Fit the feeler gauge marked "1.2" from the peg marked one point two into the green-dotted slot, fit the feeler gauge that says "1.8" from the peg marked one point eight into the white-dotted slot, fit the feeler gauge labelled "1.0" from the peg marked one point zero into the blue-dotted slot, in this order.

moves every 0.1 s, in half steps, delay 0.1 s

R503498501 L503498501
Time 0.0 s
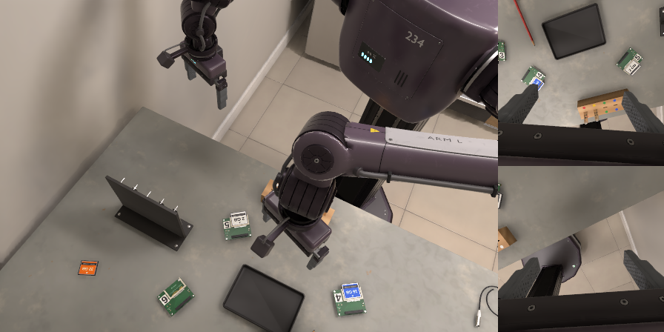C560 R476681407500600500434500576110e489586476 L521674310500600500435500576110e594589300

R503494501 L503496501
R503486501e498486494 L504486499e496490501
R504474499e497472492 L504474499e496476501
R504464499e497462492 L504462501e496466501
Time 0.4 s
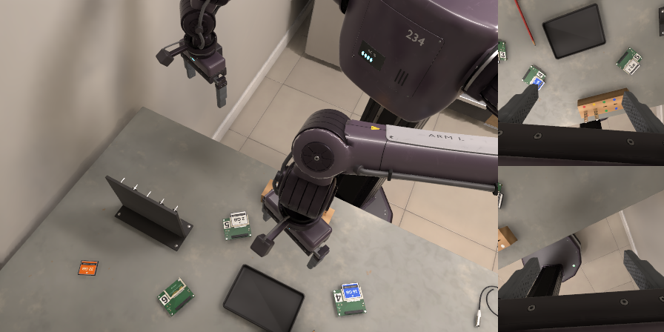C560 R476679407500600500434500576110e490585476 L521672310500600500435500576110e594588300

R504454501e500458494 L504454501e496462501
R503450501e501456496 L503452501e496460501
R503456501e498458494 L503456501e494460502
R503456501e498458494 L502458499e496460501
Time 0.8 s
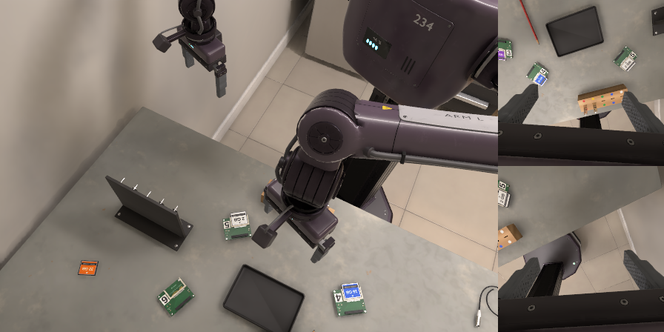C560 R476669407500600500434500575110e490576476 L522662310500600500435500576110e594579300

R504456501e498458494 L502458499e496460501
R504458499e498458494 L504458501e496460501
R503462501e497458492 L504462501e496462499
R503458501e497456492 L504458501e496462499
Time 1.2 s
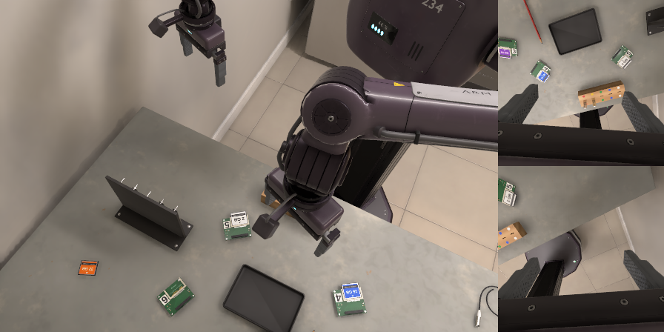C560 R476660407500600500434500576110e490567476 L521653310500600500435500576110e594570301

R504456501e498456494 L503456501e496460501
R504458501e497458492 L502460499e494460502
R503458501e497458492 L504460499e494462502
R502458499e497458492 L504460501e496462501
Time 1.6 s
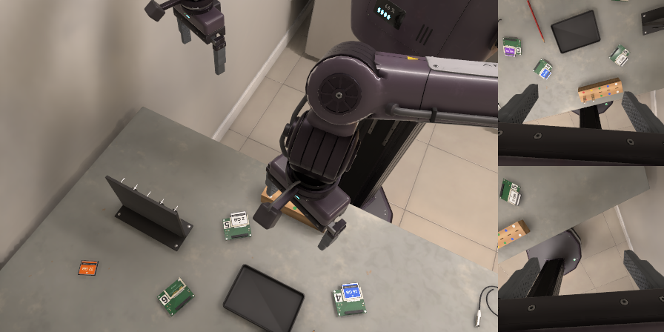C560 R476651407500600500434500576110e490558476 L521644310500600500435500576110e594561301

R502458499e497458492 L504460501e496462501
R504460501e497458492 L504460501e496462499
R504464501e496460493 L504464501e494464500
R504474501e495464491 L503474501e493468498
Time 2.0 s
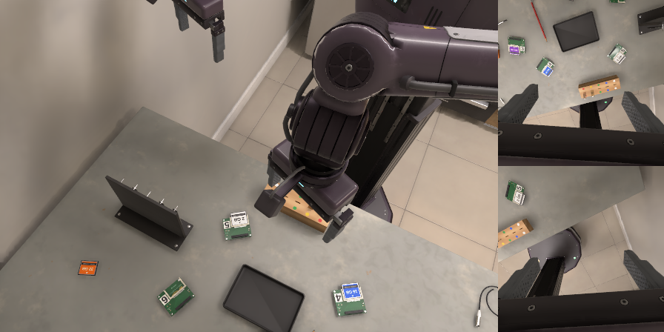C560 R476641407500600500434500576110e490547476 L522634310500600500435500576110e594550300

R503486501e495478491 L502486499e494482500
R503494501
hold
hold
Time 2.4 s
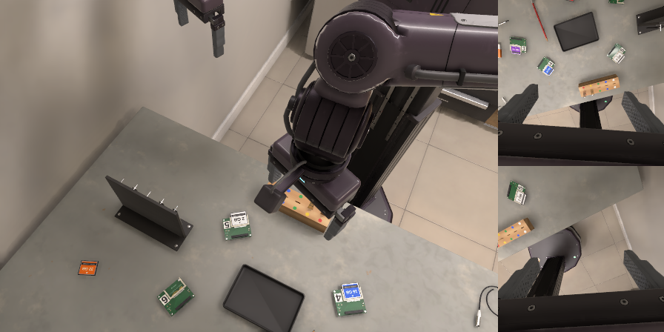C560 R476640407500600500434500576110e489544476 L521633310500600500435500576110e594547300

hold
hold
hold
R500498500498500501500 L504498501
R493498498496500501500
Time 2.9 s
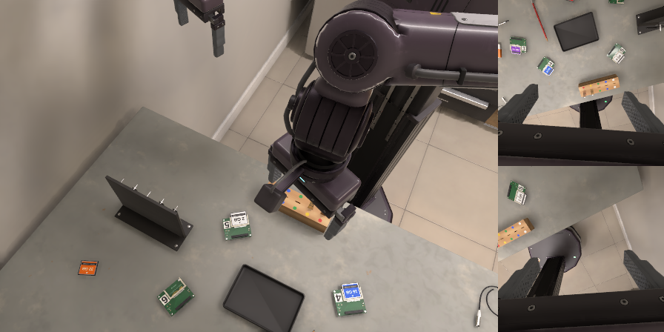C560 R476640407500600500434500575110e490545477 L521633310500600500435500576110e594547300

R485500501493500504500
R479500501491500505500
R473500503489500506500e498528524
R467500503486500507500e498538532
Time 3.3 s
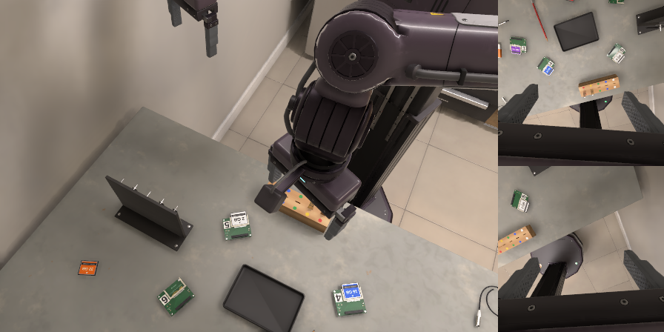C560 R472640407497600494434503575110e490547479 L521633310500600500435500576110e594547300

R463502504484500508500e502540535
R461506505484500510500e502544535
R458510506483500512500e504552537
R456514509483500512500e507562538
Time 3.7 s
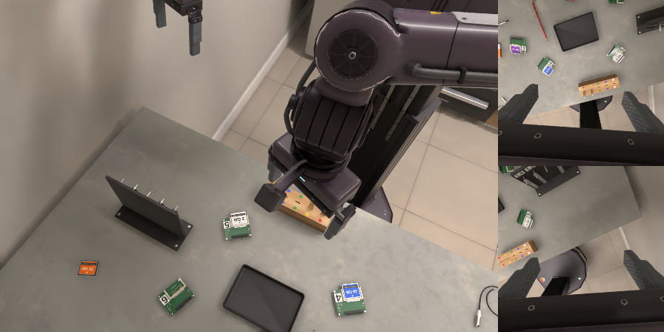C560 R461642408490598480434508574110e491560491 L521633310500600500435500576110e594547300

R457518511484500514500
R460522512486502513500
R463528510487502513500
R467534509487500513500
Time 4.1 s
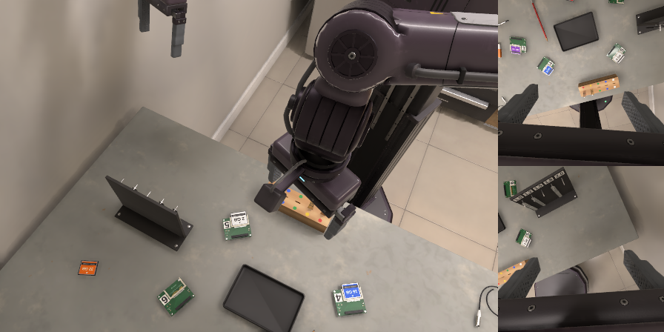C560 R451647410481593469433511574110e494578499 L521633310500600500435500576110e594547300

R472540505489500512500e518590515
R479546501491498511500e519588506
R485550494494498513500e521588499
R494556489495498510500e521590488
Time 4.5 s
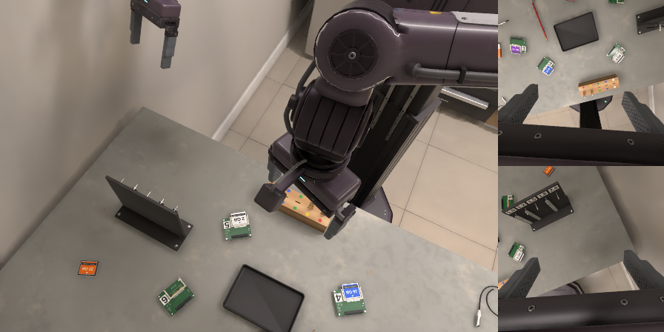C560 R445658410473589462431510572110e499600501 L521633310500600500435500576110e594547300

R501556478497494510500e523594480
R507554470499492509500e523594469
R515554463500492506500e524592460
R522552454500490506500e524586452
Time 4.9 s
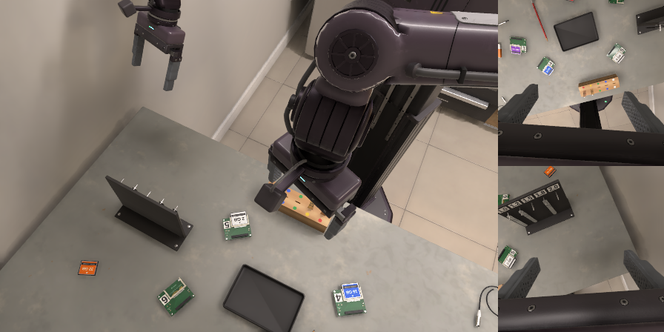C560 R445669404471587460428507569110e503616497 L521633310500600500435500576110e594547300

R529546448502488506500e522578448
R532540445501488504500e523570443
R535534441501488504500e522562442
R537528441503486503500e520552440
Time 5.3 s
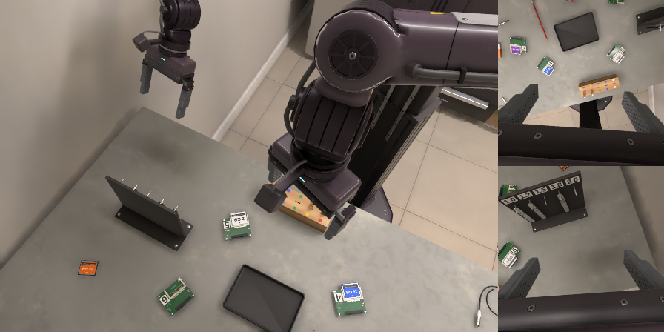C560 R451680392472586458421504562110e509633487 L521633310500600500435500576110e594547300

R537522443503486503500e516544442
R536516445501486502500e515538446
R534512450501488502500e515532451
R529506456503490501500e512524456
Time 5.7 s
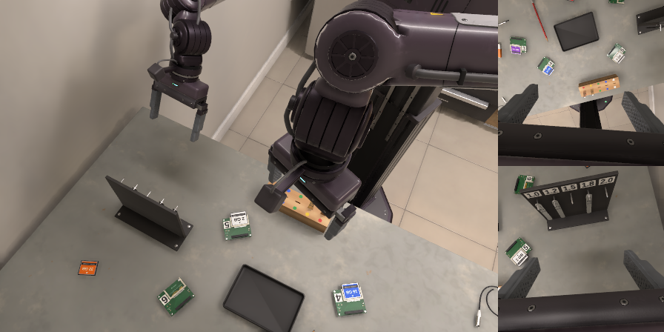C560 R459685380475586456415502553110e513643475 L521633310500600500435500576110e594547300

R526502464501490502500e508518463
R521502474501492502500e507512472
R515502482501496502500e504508480
R507498491e500504487
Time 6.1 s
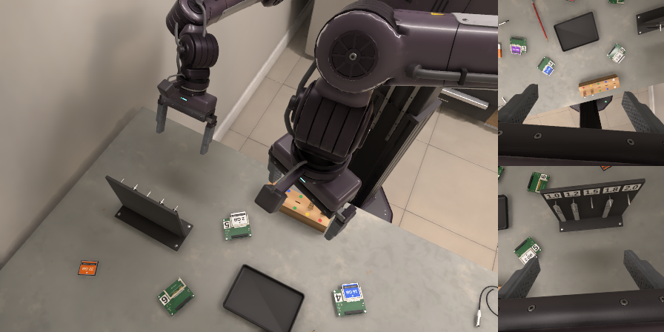C560 R463686372477587456412500547110e516647467 L521633310500600500435500576110e594547300

R506498498500498500500
R503498501
hold
hold
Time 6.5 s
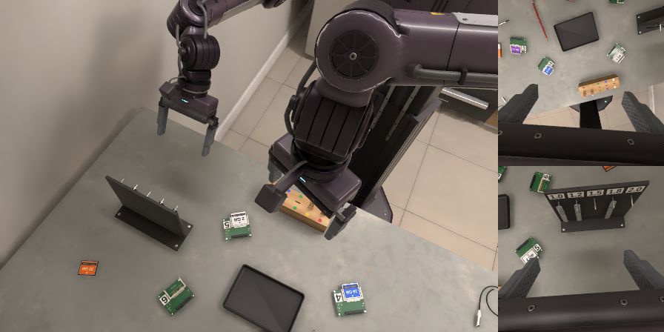C560 R464686372477587456411500546110e516648466 L521633310500600500435500576110e594547300

hold
hold
R504496501
R505496502
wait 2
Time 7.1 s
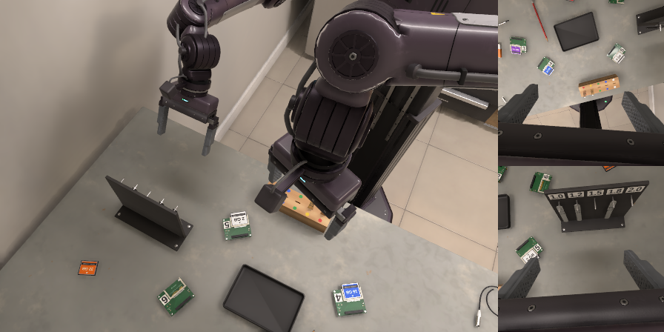C560 R464686372477587456411500546110e516648466 L521633310500600500435500576110e594547300

R500514494500500500460
R495534485500502500460
R490552476500502500460
R486560473500500500460
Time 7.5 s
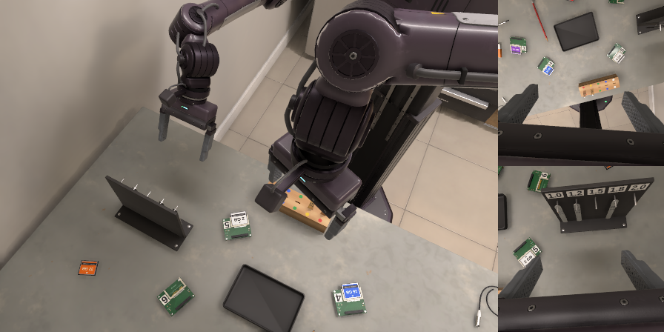C560 R463691369477587456412500547096e517648466 L522633310500600500435500576110e594547300

R490548478499500503460
R495530487499500503465
R501512496
hold
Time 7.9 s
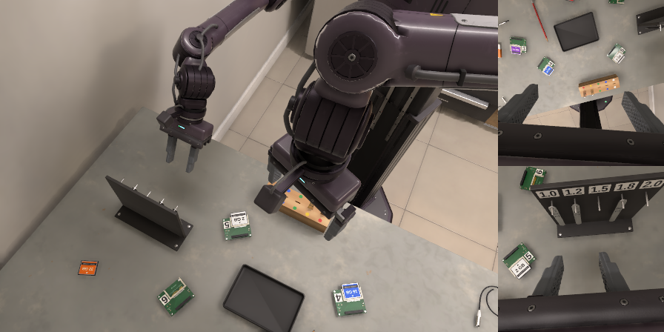C560 R461701365477587456412500547040e516648464 L521633310500600500435500576110e594547300

hold
hold
R494512489500500500486
R488528472
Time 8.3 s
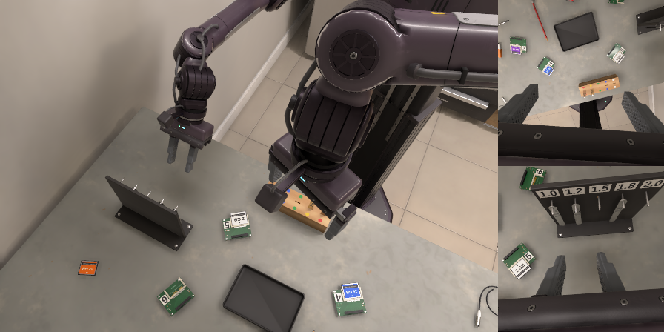C560 R461701365476586456412500547033e516648464 L522633310500600500435500576110e594547300

R482542455
R477550446
R475548447
R479542450
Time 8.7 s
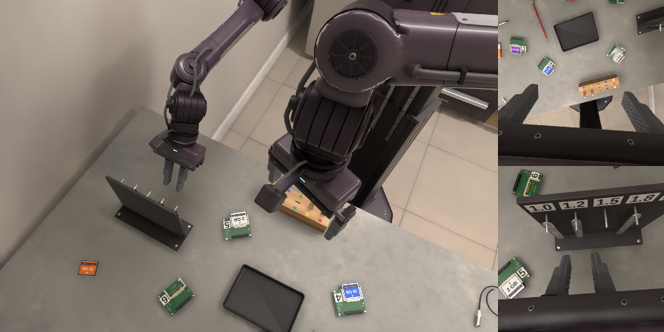C560 R455713353477587456412500547026e512648452 L521633310500600500435500576110e594547300

R484530459
R487516469
R490506478
R495502487
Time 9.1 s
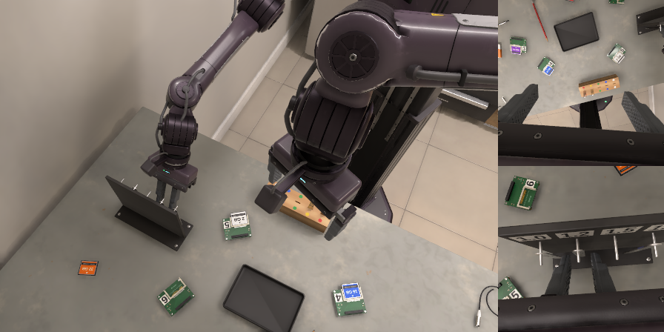C560 R451718345477587456411500547026e509647443 L522633310500600500435500576110e594547300

R496500495
hold
hold
R503498503500500500475
hold
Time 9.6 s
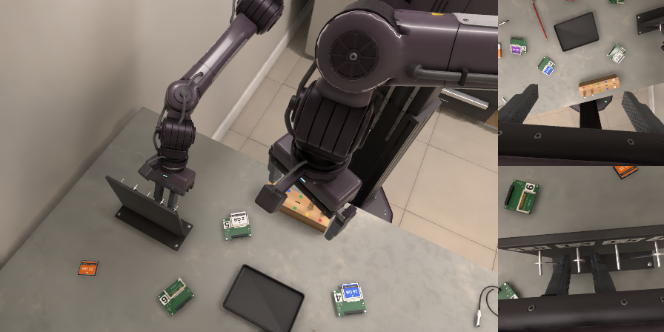C560 R450718344477587456412500547026e509647441 L522633310500600500435500576110e594547300

R503498501
hold
hold
hold
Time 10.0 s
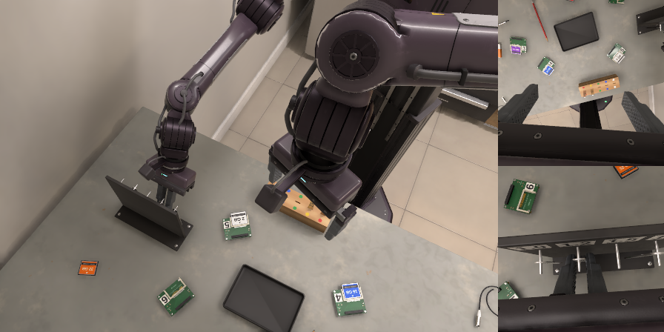C560 R451718344477587456412500547012e509647441 L522633310500600500435500576110e594547300

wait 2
R504498507
R509498514
R512496523
R517494530
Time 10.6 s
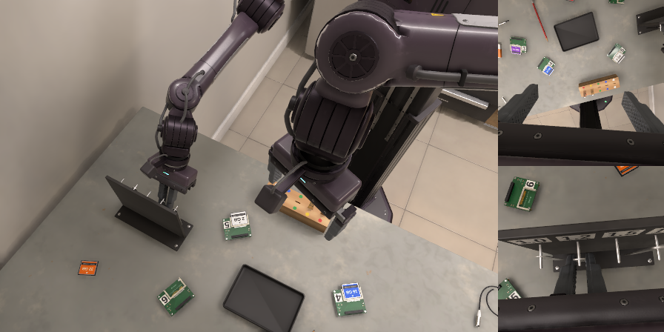C560 R452718347477587456412500547012e510647445 L522633310500600500435500576110e594547300

R518482534
R521464535
R525446536
R530434532500502500500
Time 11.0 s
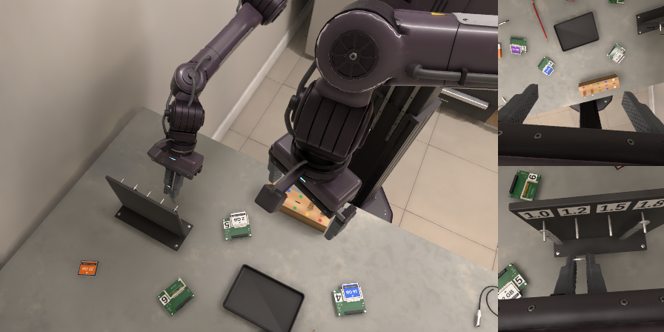C560 R456712353477587456412500547012e512648452 L522633310500600500435500576110e594547300

R538436523500506500500
R548448511502510499500
R564464495502514499500
R576478480500520500500
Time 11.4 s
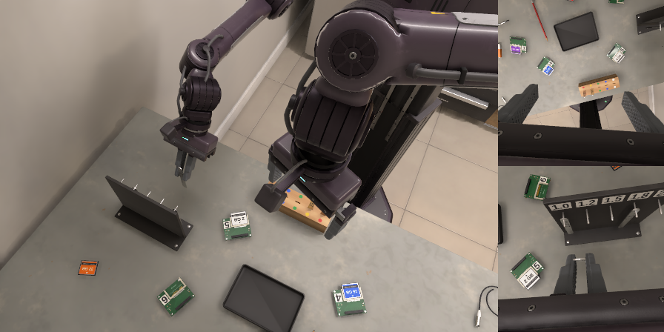C560 R467699357473587458415500553012e519651459 L521633310500600500435500576110e594547300

R584488469500522500500
R589494465500524500500
R593498464500526500500
R591500462498526501500
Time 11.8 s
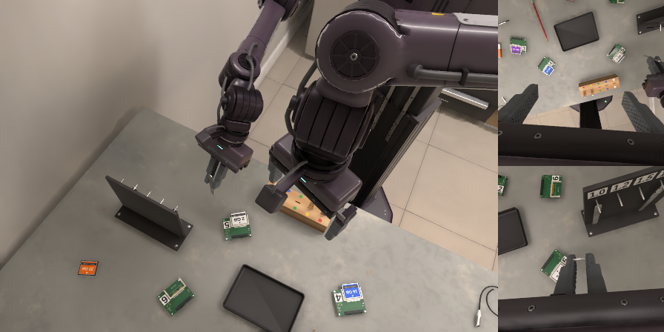C560 R484698351467587463425500566012e521652459 L522633310500600500435500576110e594547300

R591500462498524501500
R591500464500524500500
R588500466500524500500
R583498469500522500500
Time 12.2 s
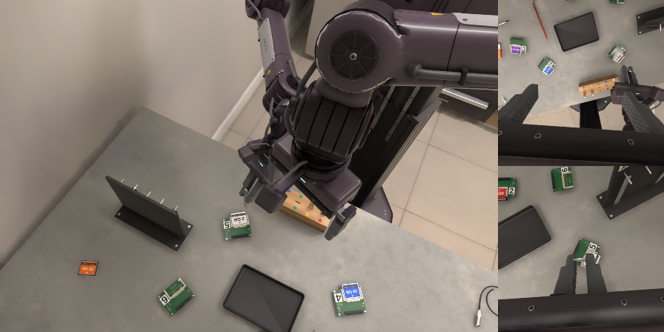C560 R506698341459587470442500581012e512649447 L521633310500600500435500576110e594547300

R562498478500514500500
R540498486500508500500
R518498496
hold
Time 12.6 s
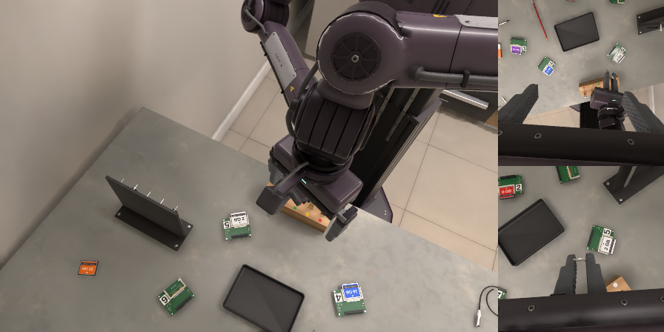C560 R515698337457586474448500585012e511648439 L522633309500600500435500576110e594547300

R501500504
R501500504500502500500
hold
R501498502500500500500
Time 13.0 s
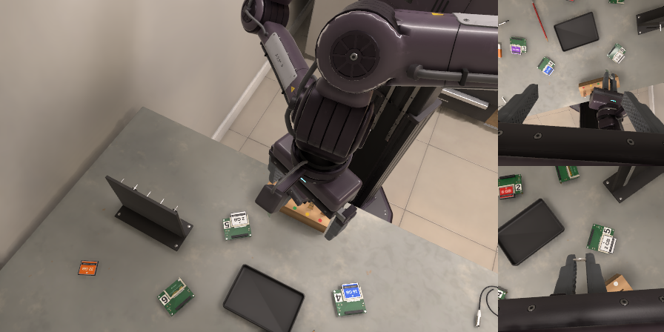C560 R515698338457587474449500586012e511648438 L522633310500600500435500576110e594547300

hold
B500499501
R501500502 B496495507
B490487518
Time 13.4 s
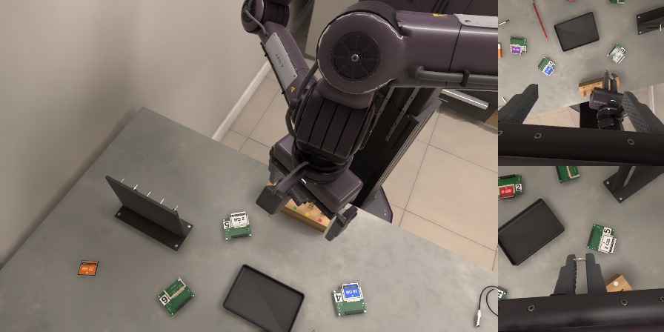C560 R515698337457587474448500585012e511648438 L522633309500600500434500575110e595547301

B482476531
B476467543
B471460553
B468454560
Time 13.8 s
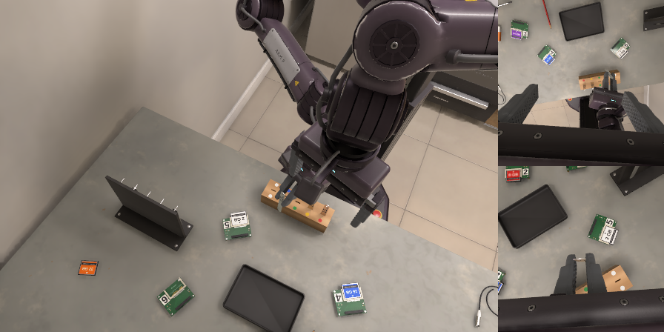C560 R524698345461587469438500578012e507648445 L535633318500600500425500566110e608547319

B466450565
B465448568
B466449567
B467452563
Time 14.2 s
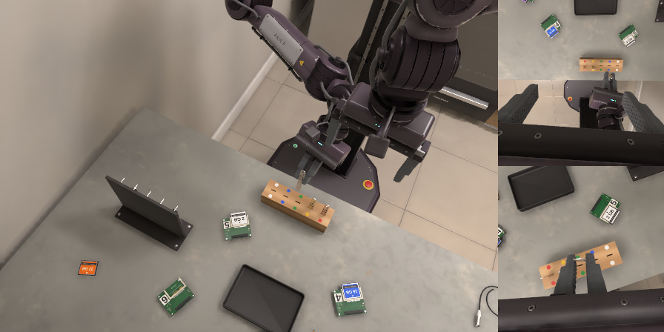C560 R536698359468587461423500564012e499648452 L552633335500600500413500550110e623547350

B470456558
B474462550
B479471539
B485480527
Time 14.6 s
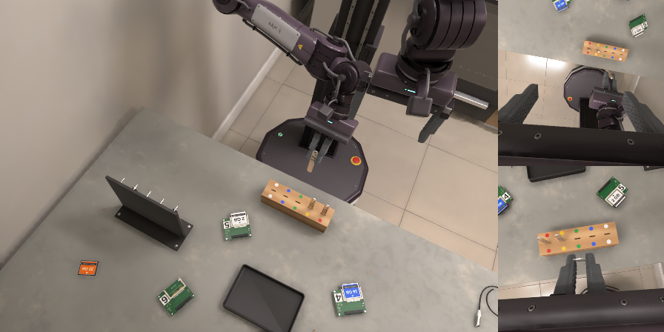C560 R542698370474587457414500552012e493648456 L561632349500600500407500536110e629547371

B492490515
hold
hold
hold
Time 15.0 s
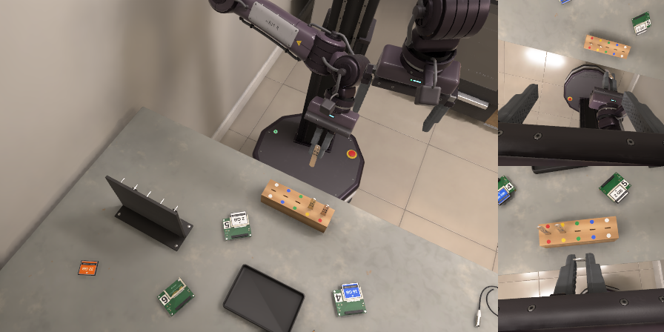C560 R544698372476587456413500548012e491648457 L563633351500600500406500533110e631548380

hold
R499496509
hold
hold
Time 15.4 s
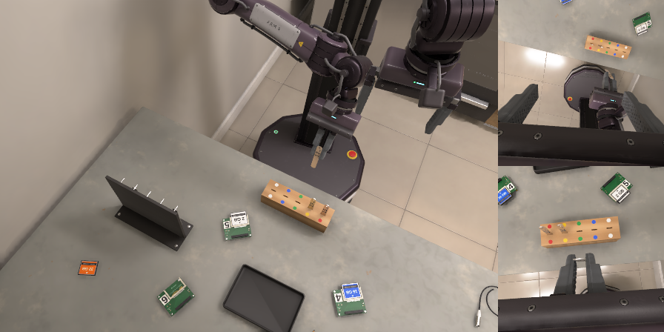C560 R544698372476587456413500548012e491648457 L564633352500600500406500533110e631547379

hold
hold
hold
R495508491
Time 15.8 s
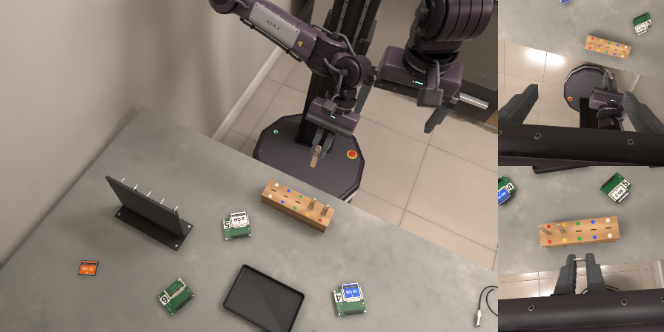C560 R544698372476587456413500549012e491648457 L564633351500600500406500533110e631547379

R488518479
R481530464500498500500
R477540451
R475542447499498498500
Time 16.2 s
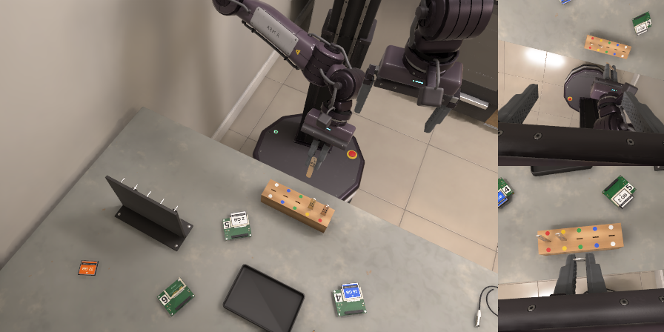C560 R540705364476587457412499548012e495649456 L564633351500600500406500533110e631547379

R477536453
R482526466
R489514481
R496506493
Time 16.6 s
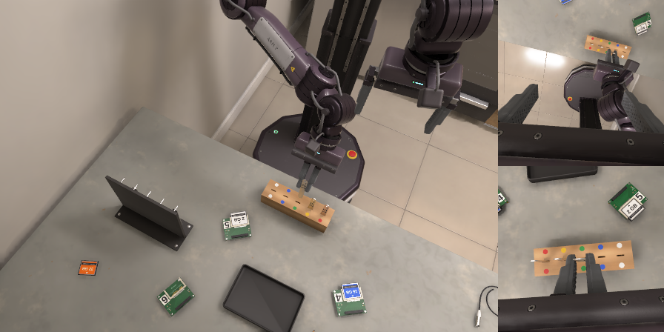C560 R536711355477587456412500547012e498649454 L564633351500600500406500533110e631547379

hold
hold
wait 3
R497498503
hold
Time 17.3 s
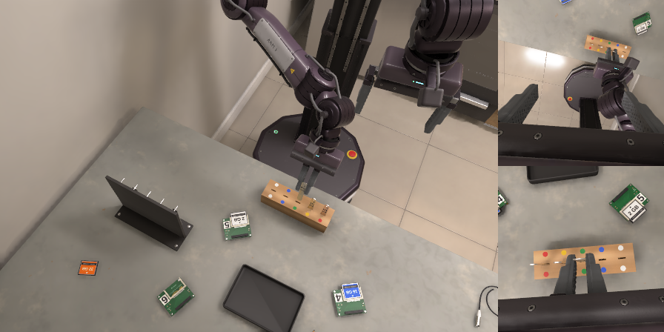C560 R536712355477587456412500547012e499649453 L564633351500600500406500533110e631547379

hold
R498498501
hold
hold
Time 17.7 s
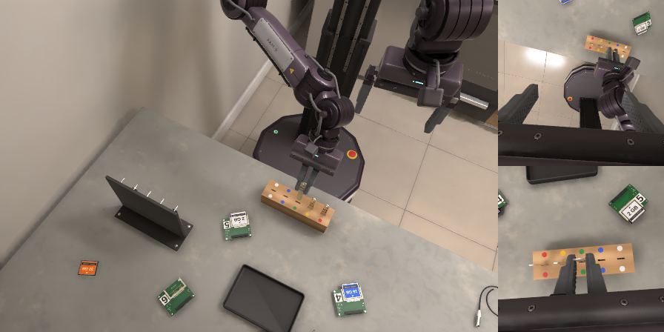C560 R536712355477587456412500547012e498649454 L564633351500600500406500533110e631547379

R501504502
R501508504
R501510504
R501512502498498501500
